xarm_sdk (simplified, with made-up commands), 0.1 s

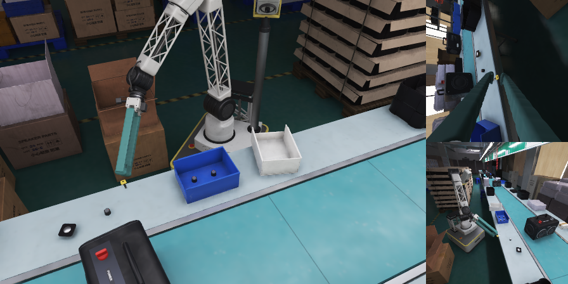R 815 -133 32, 80 20 -57, -55 -15 -82, 28. Camera 1480 549 972, -69 -29 -67, -38 93 -1
arm.set_servo_cartesian([815.2, -133.3, 31.8, -124.8, -0.3, -75.5])
arm.set_gripper_position(124)

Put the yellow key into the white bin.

arm.set_servo_cartesian([814.4, -135.1, 27.6, -125.2, -0.3, -75.2])
arm.set_gripper_position(150)
